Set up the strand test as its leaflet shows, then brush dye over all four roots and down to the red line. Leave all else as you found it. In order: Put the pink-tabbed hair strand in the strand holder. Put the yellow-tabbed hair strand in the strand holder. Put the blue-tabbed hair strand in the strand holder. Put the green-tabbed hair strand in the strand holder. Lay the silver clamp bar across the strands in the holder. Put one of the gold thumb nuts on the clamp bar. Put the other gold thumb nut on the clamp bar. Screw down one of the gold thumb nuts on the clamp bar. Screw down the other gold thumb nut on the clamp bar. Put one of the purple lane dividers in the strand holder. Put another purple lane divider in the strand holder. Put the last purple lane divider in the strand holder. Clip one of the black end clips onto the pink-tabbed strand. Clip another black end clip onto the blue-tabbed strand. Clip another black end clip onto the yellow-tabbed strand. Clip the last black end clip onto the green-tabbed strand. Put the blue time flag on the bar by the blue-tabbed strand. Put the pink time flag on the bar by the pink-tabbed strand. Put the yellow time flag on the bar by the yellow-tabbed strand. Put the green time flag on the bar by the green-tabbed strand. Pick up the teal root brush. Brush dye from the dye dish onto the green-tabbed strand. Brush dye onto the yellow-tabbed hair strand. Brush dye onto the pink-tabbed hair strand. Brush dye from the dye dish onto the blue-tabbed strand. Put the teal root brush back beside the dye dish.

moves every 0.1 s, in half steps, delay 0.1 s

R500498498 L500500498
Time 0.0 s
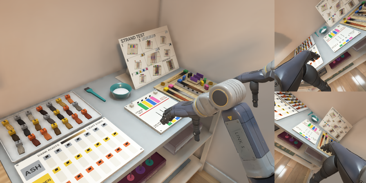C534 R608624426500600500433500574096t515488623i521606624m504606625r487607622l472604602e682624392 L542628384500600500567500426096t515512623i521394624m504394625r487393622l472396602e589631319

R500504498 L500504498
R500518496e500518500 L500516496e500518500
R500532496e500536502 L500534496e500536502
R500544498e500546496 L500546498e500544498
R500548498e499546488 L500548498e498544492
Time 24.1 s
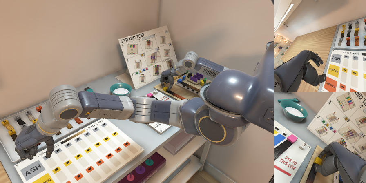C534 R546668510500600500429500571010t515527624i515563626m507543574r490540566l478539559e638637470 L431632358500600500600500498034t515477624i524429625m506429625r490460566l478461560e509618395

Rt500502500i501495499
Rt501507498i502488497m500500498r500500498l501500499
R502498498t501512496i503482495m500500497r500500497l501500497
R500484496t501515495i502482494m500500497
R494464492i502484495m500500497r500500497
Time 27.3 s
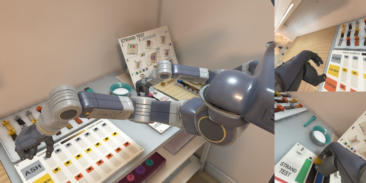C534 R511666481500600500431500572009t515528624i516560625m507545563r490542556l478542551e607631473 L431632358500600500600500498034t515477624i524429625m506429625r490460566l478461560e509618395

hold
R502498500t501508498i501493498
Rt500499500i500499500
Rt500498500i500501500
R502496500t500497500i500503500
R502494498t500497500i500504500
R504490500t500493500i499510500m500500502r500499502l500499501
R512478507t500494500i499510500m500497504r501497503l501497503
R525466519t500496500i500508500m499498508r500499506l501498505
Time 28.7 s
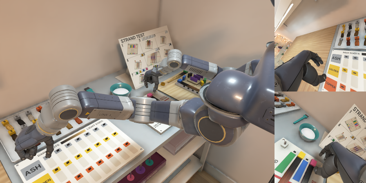C534 R527657495499600500431499572024t515519624i515574626m506543573r490540563l478539557e624631476 L431632358500600500600500498034t515477624i524429625m506429625r490460566l478461560e509618395

R590500576r500500502l501500502e572508495
R590498576r500500502e566502493
R590500576500498500500e562500491
R588500576l500500501e556496491
R588502576
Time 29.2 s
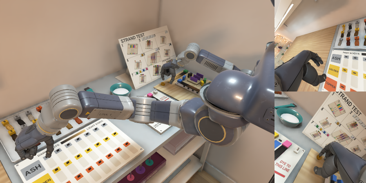C534 R552657517499600500430499571024t515519624i515574626m506543574r490540566l479539559e643632474 L431632358500600500600500498034t515477624i524429625m506429625r490460566l478461560e509618395

R581512570
R571526559
R550528542502498498500
R531524525
R514512509500500500500
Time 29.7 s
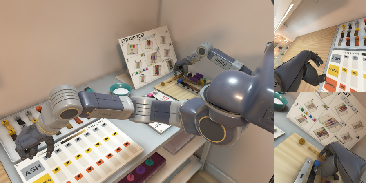C534 R570662534500600500429500570024t515519624i515574626m506543574r490540566l478539559e650633471 L431632358500600500600500498034t515477624i524429625m506429625r490460566l478461560e509618395

hold
R500498498
hold
R500502498t500504500i500495500
R498510498t500505500i500494500
R496518496500498498500t500505500i500494500e498500500
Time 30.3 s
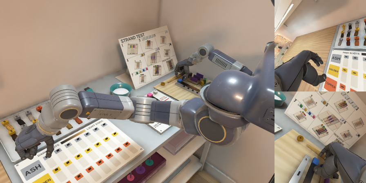C534 R571664534500600500429500571021t515521624i515572626m506543574r490540566l478539559e650634470 L431632358500600500600500498034t515477624i524429625m506429625r490460566l478461560e509618395

R498518496t500504500i500494500
R500514500t500504500i500494500
R502508500t500504500i500494500
R502502498t500505500i500494500
Rt500505500i500498500
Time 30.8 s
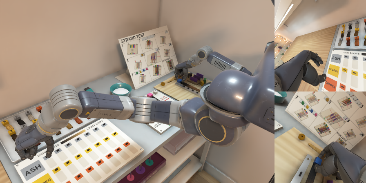C534 R571668534500600500428500570011t515527624i515564626m506543574r490540566l478539559e650634470 L431632358500600500600500498034t515477624i524429625m506429625r490460566l478461560e509618395

Rt500505500
Rt500505499i501492498
Rt501510497i502485495m500500497r500500497l501501498
Rt501514495i503480493
R502500496t501515495m500500497r500500497l501501497
R496484492t501516495m500500497r500500497
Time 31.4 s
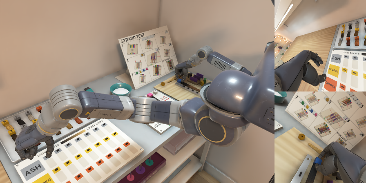C534 R571668534501600500428500570008t515529624i515561626m506544572r490540563l479540557e650634470 L431632358500600500600500498034t515477624i524429625m506429625r490460566l478461560e509618395

R487464485i503483494m500500497l500500498
R466440467m500500497r500500497l500500498
R446428448e477476529
R427444433500502500500t502517495m500500497r500501497l500501498e465480530
R416470424e451492522
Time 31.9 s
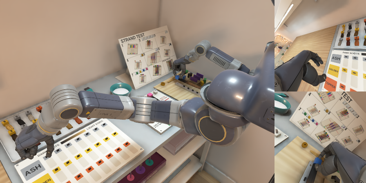C534 R561655526500600500429500570008t515529624i516560626m506544568r490540560l479540554e645630475 L431632358500600500600500498034t515477624i524429625m506429625r490460566l478461560e509618395

R412488420500502500500m500500497r500501497l500501498e441498517
R410496418e435498513
R412500418m500501497r500501498l500501498e428496509
R412500418500502500500e424492507
R414504420e420492504
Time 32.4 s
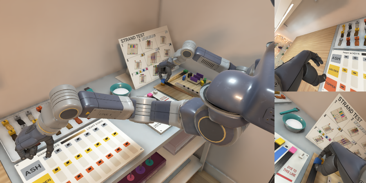C534 R536652503501600500430500571009t515529624i516560626m507545563r490542556l478542551e626629479 L431632358500600500600500498034t515477624i524429625m506429625r490460566l478461560e509618395

R416512424r499501499e422494496
R431530437500502502500e437502487
R450546452e457510482
R473542473
R491530488
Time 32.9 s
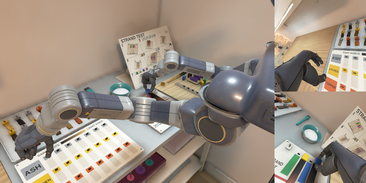C534 R517660486500600500431500572009t515529624i516560626m507545563r490542556l478542551e612630475 L431632358500600500600500498034t515477624i524429625m506429625r490460566l478461560e509618395

R500514496
hold
hold
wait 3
R504498500
hold
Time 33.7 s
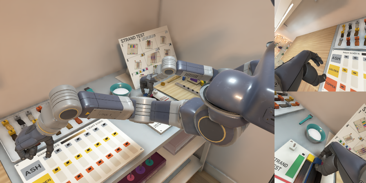C534 R517663486500600500431500572009t515529624i516560626m507545563r490542555l478542551e612631475 L431632358500600500600500498034t515477624i524429625m506429625r490460566l478461560e509618395

R502500500
hold
hold
Rt503517495i502484495r500501500
R500502500500502498500
R500506500
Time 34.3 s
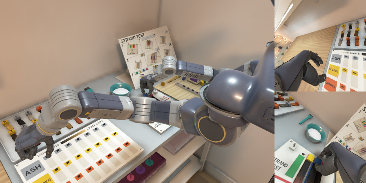C534 R517664486501600500431500573009t516529624i515560626m507545563r490543556l478542551e611630475 L431632358500600500600500498034t515477624i524429625m506429625r490460566l478461560e509618395

R502508500
R502510500
R502510500
R502506500
hold
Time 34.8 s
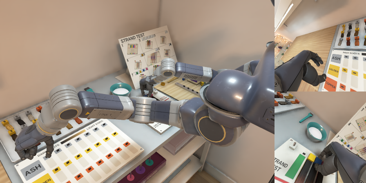C534 R516666486501600500432500573009t516529624i515560626m507545563r490543556l478542551e612631474 L431632358500600500600500498034t515477624i524429625m506429625r490460566l478461560e509618395

hold
R502496498500496500500
R502494498500492500500
R502498500
R502502500500498502500
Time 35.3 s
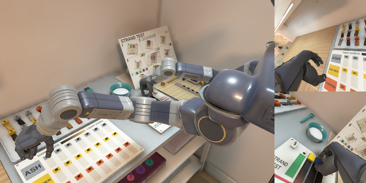C534 R517666486501600500429500571009t516529624i515561626m507545563r490543556l478542551e612631474 L431632358500600500600500498034t515477624i524429625m506429625r490460566l478461560e509618395

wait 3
Rt500508498i501491497
R502498498t500501500i500500501
Rt500498500i500502500
R502496500t500497500i500502500
R502494500t500496500i499503499
R502490500t500493500i499510499m500500502r500499502l500499501
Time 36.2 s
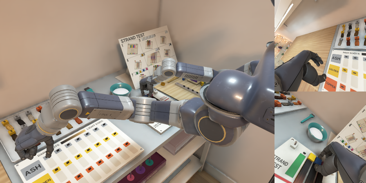C534 R517666486500600500429500570013t516526624i515563626m507545563r490543556l478542551e613631474 L431632358500600500600500498034t515477624i524429625m506429625r490460566l478461560e509618395

R508476508500504500500t500492500i500511499m500497504r501496503l501498505
R519462517500510500500t499496500m500500505r500499505l500499503
R534452535500520500500m500500506r500499504l501498506e507482518
R548448552500530500500m500500506r500501505e513480519
R557466563500536500500m500500506e521488513
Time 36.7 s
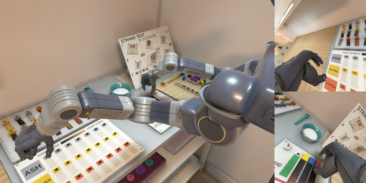C534 R522657492500600500437500578024t515520624i515574625m507544569r490541561l478540556e615628478 L431632358500600500600500498034t515477624i524429625m506429625r490460566l478461560e509618395

R561488567500538500500r500500503l500500502
R563498569500538500500i500499500
R563500567500538498500r500500502
R561500567500540498500r500499501e518496505
R561498569502540500500e516494507
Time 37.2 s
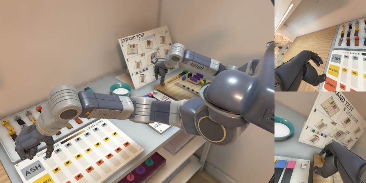C534 R538654511500600500470501595024t515520624i515574625m507544574r490541565l478539559e621628478 L431632358500600500600500498034t515477624i524429625m506429625r490460566l478461560e509618395

R563498569502538500500e514494507
R563498567500538500500e510492508
R561498567500540500500r500500501e506490508
R561498567500540500500e504488508
R561498567502540500500e502484510
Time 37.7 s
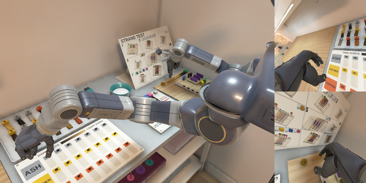C534 R555654531500600499508500600024t515520624i515574625m507544574r490540566l478539559e625626480 L431632358500600500600500498034t515477624i524429625m506429625r490460566l478461560e509618395

R563498567502538498500
R563498567500538500500
R561498567500540500500
R561502567502540500500
R559508567502538500500
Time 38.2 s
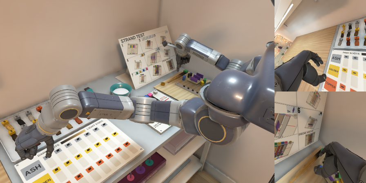C534 R573654550500600499545500589024t515520624i515574625m507544574r490540566l478539559e624621483 L431632358500600500600500498034t515477624i524429625m506429625r490460566l478461560e509618395

R557524561502536500500e483472515
R550538554502532500500
R538538538502522500500
R523528523500512500500
R510514510500506500500
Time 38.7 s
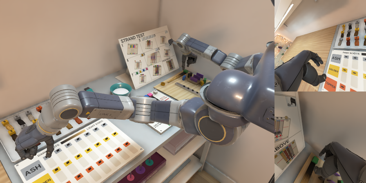C534 R586662565500600500568500573024t515520624i515574625m507544574r490540566l478539559e619616486 L431632358500600500600500498034t515477624i524429625m506429625r490460566l478461560e509618395

hold
hold
hold
hold
R500498496
hold
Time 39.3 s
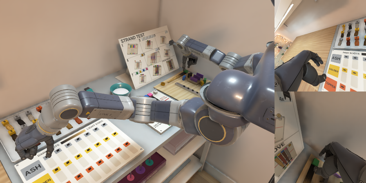C534 R586663566500600500569500572024t515520624i515574625m507544574r490540566l478539559e619616486 L431632358500600500600500498034t515477624i524429625m506429625r490460566l478461560e509618395

hold
hold
R502510496502502500500t500505500i500496500
R502522496
R502522498t500505500i500496500
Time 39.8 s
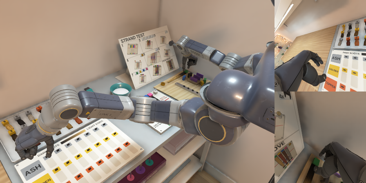C534 R586666565500600500570500571019t515523624i515571625m507544574r490540566l478539559e619617485 L431632358500600500600500498034t515477624i524429625m506429625r490460566l478461560e509618395

R500516500t500504500i500496500
Rt500504500i500496500
R502502496t501504500i500496500
Rt501505500i500495500
Rt501505500i500495500
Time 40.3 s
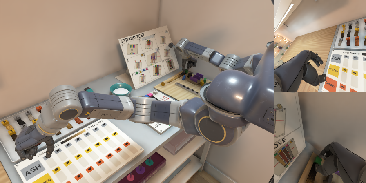C534 R586668566500600501570500572011t515528624i515566625m507544574r490540566l478539559e618617485 L431632358500600500600500498034t515477624i524429625m506429625r490460566l478461560e509618395

Rt500504500i499500500
Rt500500499i500498500
Rt500506498i501492498m500500499r500500499l501500499
R502500498t501511497i502485496m500500497r500500497l501500497
R500482494t502515496i503483495
R495460488500496500500m500500497r500500497
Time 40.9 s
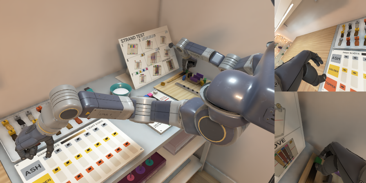C534 R586666565500600500570500571008t515531624i515562625m507544571r490540564l479539557e619617485 L431632358500600500600500498034t515477624i524429625m506429625r490460566l478461560e509618395

R481436475500488500500t502516495m500500497r500500497l501500498
R464424458500480500500i502485495m500500497r500500497l501501498
R447442438500470500500m500500497r500500497l500501498e516506499
R437470425500464500500m500500497r500500497l500500498
R432490419498462500500m500500497l500500498
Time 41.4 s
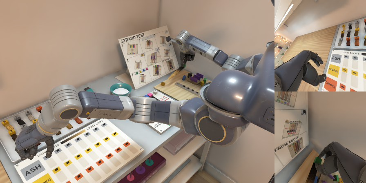C534 R574652552500600501552499585007t515531624i516562625m507544567r490540560l479540554e623620484 L431632358500600500600500498034t515477624i524429625m506429625r490460566l478461560e509618395

R428498417498460500500m500500497r500501497l500501498
R428500417500460500500e493518488
R428500419500460500500m500501498l500501499
R430500419498460500500r499501499l500501499
R430500419498462500500
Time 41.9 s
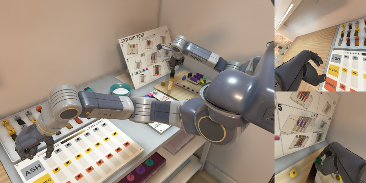C534 R554652530500600501516499599008t515531624i515562625m507545563r490541557l479541552e622626480 L431632358500600500600500498034t515477624i524429625m506429625r490460566l478461560e509618395

R430500419500462500500e478506493
R430500419500460500500r500502499e478502497
R430498419498460500500e472500495
R430498419498460500500e468500493
R430500419500460502500e466498494
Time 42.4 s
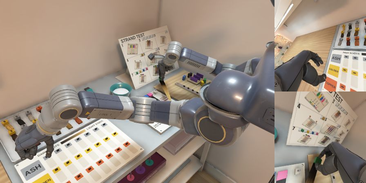C534 R534652507501600500478500598008t515531624i515562625m507545563r490543556l478542551e615627479 L431632358500600500600500498034t515477624i524429625m506429625r490460566l478461560e509618395

R430500419500462502500e464496494
R430498419500462500500e458492492
R430500419500460500500e458490492
R432506421498462500500
R439514429498466500500
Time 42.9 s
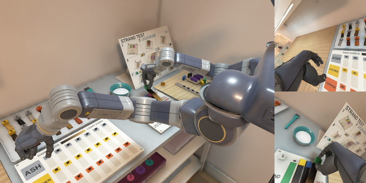C534 R514653484501600501443500582008t515531624i515562625m507545563r490543556l478542551e603625476 L431632358500600500600500498034t515477624i524429625m506429625r490460566l478461560e509618395

R451532444500472502500
R468548461500480502500
R485544481500490502500
R498532494
R502516498
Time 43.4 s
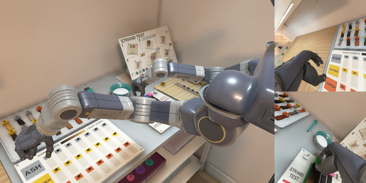C534 R506663475500600501431500572008t515531624i515562625m507545563r490543556l478542551e600628472 L431632358500600500600500498034t515477624i524429625m506429625r490460566l478461560e509618395

Re500496504
hold
hold
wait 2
R504500500
R504498502
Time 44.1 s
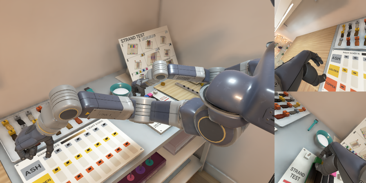C534 R506664475500600501431499573008t515531624i515562625m507545563r490543556l478542551e600628472 L431632358500600500600500498034t515477624i524429625m506429625r490460566l478461560e509618395

hold
R502498500
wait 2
R502500498498498500500
R504502498
R504506500
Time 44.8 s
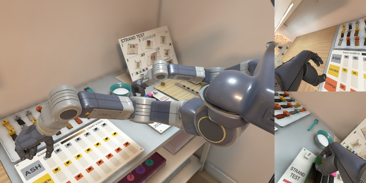C534 R506664475500600500431500572008t515531624i515562625m507545563r490543556l478542551e601628472 L431632358500600500600500498034t515477624i524429625m506429625r490460566l478461560e509618395

R502508498
R502510498
R502508498
R502504500
hold
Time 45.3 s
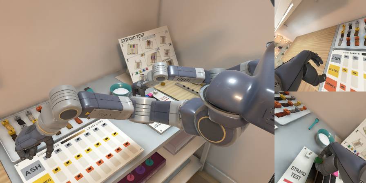C534 R506666475500600500431500572008t515531624i515562625m507545563r490543556l478542551e601629472 L431632358500600500600500498034t515477624i524429625m506429625r490460566l478461560e509618395

hold
Rt501511497i502488496
Rt500504499i500496499
R502496498t500499500i500501500
Rt500498500i500502500
R502496500t500497500i500503500
R504490500t500496500i500504500
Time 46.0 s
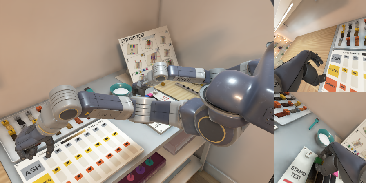C534 R506666475500600500431500572011t515529624i515565626m507545563r490543556l478542551e601629472 L431632358500600500600500498034t515477624i524429625m506429625r490460566l478461560e509618395

R510476504500504500500t500491500i500509500m500498503r500500503l501498502
R520464509500510500500t500493500m500500506r500499504l501497503
R537460516500520500500m499500506r500498507l500498505
R551462522500530500500m499500506r500499504e517496511
R561478527500536500500m500499505r500501503l500500503e522502507
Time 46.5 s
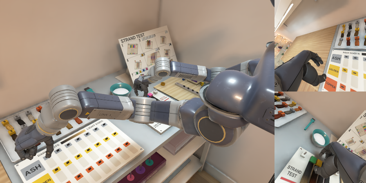C534 R512658478500600500439500580024t515521624i515574626m506545569r490541561l479539555e603628474 L431632358500600500600500498034t515477624i524429625m506429625r490460566l478461560e509618395

R567492529500538500500m500499504r500500502e528512501
R569500529500538500500m500500502l501500502e528516499
R569500529500540498500m500500501e526514497
R567500529500540498500r500500502l500500502e524512497
R567500529500540498500r500499502
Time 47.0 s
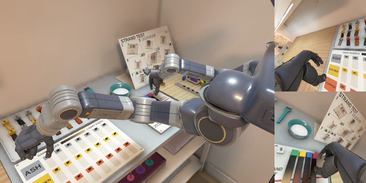C534 R530656486500600500473500596024t515520624i515574626m506544574r490541564l479539558e612632473 L431632358500600500600500498034t515477624i524429625m506429625r490460566l478461560e509618395

R567500529500538498500l500500501
R567500529500538500500
R567498529500540500500
R567498529500540498500e522506499
R561498527500536498500e529484521
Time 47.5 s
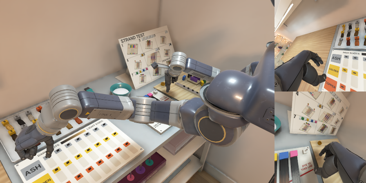C534 R549656494500600499511501599024t515520624i515574626m506543574r490540566l479539559e619636472 L431632358500600500600500498034t515477624i524429625m506429625r490460566l478461560e509618395

R559498525500534500500e543438558
R563500527500536500500e551408574
R569500529500538498500e547412558
R569500529500538498500e542430538
R567502529500540500500e537446524
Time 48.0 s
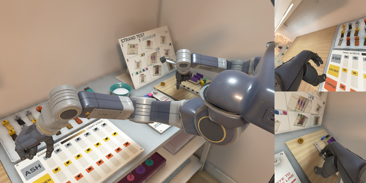C534 R566656502500600500544500590024t515520624i515574626m506543574r490540566l479539559e632616486 L431632358500600500600500498034t515477624i524429625m506429625r490460566l478461560e509618395

R563514527498538500500e535462514
R557532525498534500500e530474507
R545538520500526498500e520480505
R529532511500516500500e510480506
R514518503500508500500e504488504
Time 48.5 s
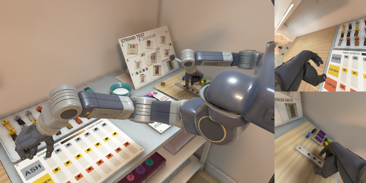C534 R581664509500600500570500572024t515520624i515574626m506543574r490540566l479539559e640609488 L431632358500600500600500498034t515477624i524429625m506429625r490460566l478461560e509618395

Re498496502
hold
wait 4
R500500498
hold
hold
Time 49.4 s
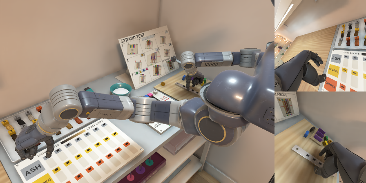C534 R582665510500600500571500570024t515520624i515574626m506543574r490540566l479539559e640608489 L431632358500600500600500498034t515477624i524429625m506429625r490460566l478461560e509618395

R502508498t500501500i500498500e498500500
R504518498t500504500i500494500e500494502
R504518498e498490504
R504514498t500504500i500494500e498490504
R502506498t500504500i500494500
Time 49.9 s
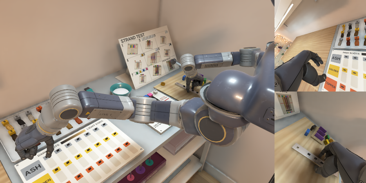C534 R583669509500600500571500570017t515524624i515568626m506543574r490540566l479539559e640607489 L431632358500600500600500498034t515477624i524429625m506429625r490460566l478461560e509618395

Ri500494500
R500500498500500502500t500504500i500493499
Rt500504500i500493499
Rt500504500i501494500
Rt500502499i500497499
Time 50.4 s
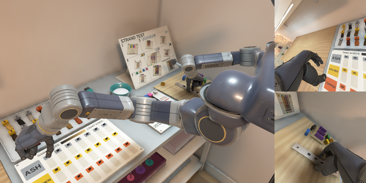C534 R583669510500600500571500570010t515528624i515562626m506543574r490540566l479539559e640606489 L431632358500600500600500498034t515477624i524429625m506429625r490460566l478461560e509618395

Rt501509498i502490497m500500498r500500498l500500498
R500498498t502516495i503484494m500500497r500500497l501500497
R496480496500498500500t502518494i503483493m500500497e494476508
R490458494500492500500t502519494i503482493m500500497r500500497l501501497e489448517
R477436489500484500500m500500497r500500497e481420521
